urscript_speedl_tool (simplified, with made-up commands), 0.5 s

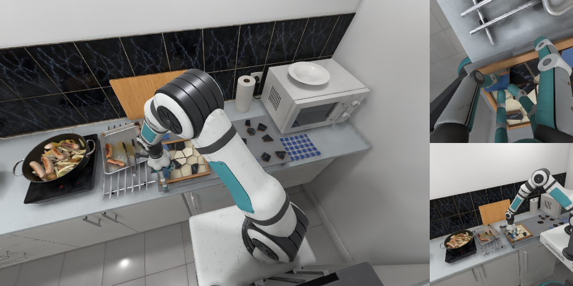R -245 785 405, 0 100 0, 86 -1 50, 23, tips 0 -19 146, 90 -29 145, 13 16 147, -12 16 147, -89 -29 145. Base. Camera 898, 0 81 59, 100 0 0

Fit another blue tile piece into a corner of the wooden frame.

speedl(in_tool([0.001, -0.004, 0.003, 0.00, 0.00, 0.04]), a=5)
rq_move(242)
set_thumb([0.000, 0.000, 0.000])
set_index([0.000, 0.000, 0.000])
set_middle([0.000, 0.000, 0.000])
set_ring([0.000, 0.000, 0.000])
set_little([0.000, 0.000, 0.000])
set_base([0.000, 0.000, 0.000])
